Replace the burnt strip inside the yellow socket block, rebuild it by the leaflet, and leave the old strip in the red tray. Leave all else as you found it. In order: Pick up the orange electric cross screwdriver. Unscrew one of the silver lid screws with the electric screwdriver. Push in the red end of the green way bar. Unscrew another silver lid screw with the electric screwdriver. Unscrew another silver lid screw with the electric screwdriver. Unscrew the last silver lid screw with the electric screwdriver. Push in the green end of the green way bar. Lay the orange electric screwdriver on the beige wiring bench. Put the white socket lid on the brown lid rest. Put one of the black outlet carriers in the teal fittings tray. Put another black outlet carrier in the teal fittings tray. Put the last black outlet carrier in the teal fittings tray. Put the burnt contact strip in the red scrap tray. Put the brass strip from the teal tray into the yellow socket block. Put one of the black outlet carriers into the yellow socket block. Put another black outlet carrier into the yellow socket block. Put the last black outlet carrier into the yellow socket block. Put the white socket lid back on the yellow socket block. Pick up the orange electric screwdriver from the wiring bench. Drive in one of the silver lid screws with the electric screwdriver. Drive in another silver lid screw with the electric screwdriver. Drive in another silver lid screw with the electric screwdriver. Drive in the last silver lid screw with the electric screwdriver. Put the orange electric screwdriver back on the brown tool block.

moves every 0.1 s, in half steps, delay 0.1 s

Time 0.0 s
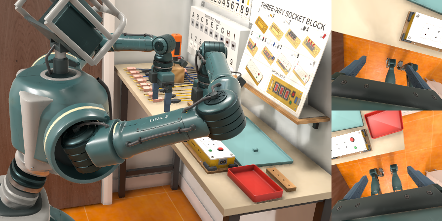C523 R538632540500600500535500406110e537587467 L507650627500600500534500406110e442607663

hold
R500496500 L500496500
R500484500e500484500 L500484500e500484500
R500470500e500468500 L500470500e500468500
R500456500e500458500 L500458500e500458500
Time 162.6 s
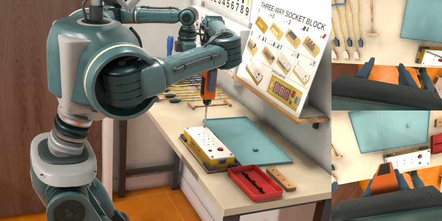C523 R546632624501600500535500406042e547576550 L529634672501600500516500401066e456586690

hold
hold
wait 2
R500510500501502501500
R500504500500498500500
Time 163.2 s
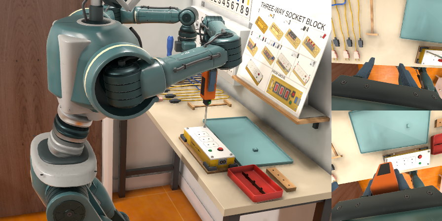C523 R546632624501600500535500406042e547576550 L529634672501600500516500401066e456586690

R500500500499492501500
R500498500499490501500
R500492500500494500500
R500484500
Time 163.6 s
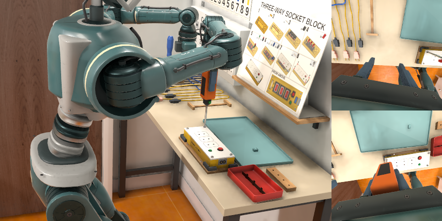C523 R547632624500600500539500408042e547577550 L529635673501600500516500401066e456586690

R499470499
R500460494
R504454476500504500500
R504456455501508501500
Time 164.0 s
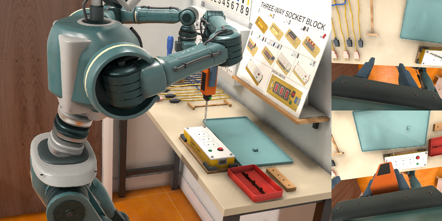C523 R547626624501600500540500408042e547574549 L529635673501600500516500401066e456586690

R507470432501512501500
R509488415499514501500
R511494403499516501500
R511494398499518501500e531490400
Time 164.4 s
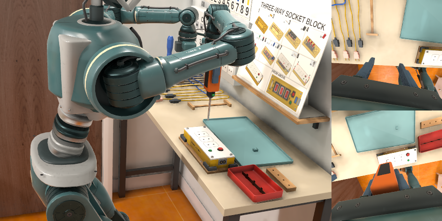C523 R548620612500600501534501406042e554570535 L529635673501600500516500401066e456586690

R511494395500520500500e523486400
R511496395499520499500
R511496395499518501500
R511496395499518501500 L500500497
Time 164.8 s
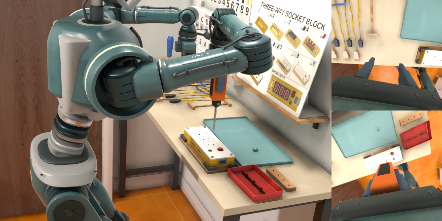C523 R550619587501600501519501402042e559568513 L529635673501600500516500401066e456586690

R513496396499518501500 L495498485500504500500
R513494396499518501500 L488496466500508500500
R511494395500518500500 L481492444500512500500
R511496395500520500500e472506396 L478488427500516500500e504490496
